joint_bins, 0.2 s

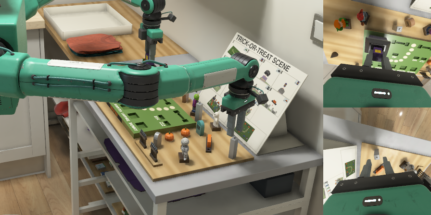R joints 92 21 -98 53 -85 85 -96, 781 -195 913, 0 0 -100, -79 -61 0, 36. L joints 107 52 -109 103 100 -83 63, 584 292 959, -1 0 -100, 26 -97 0, 25. Torso joints 583. Base. Camera 294 -1576 1709, 16 88 -45, 99 -16 5

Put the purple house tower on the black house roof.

128 128 128 128 128 128 128 83 127 128 128 128 127 129 128 0 128 128 128 128
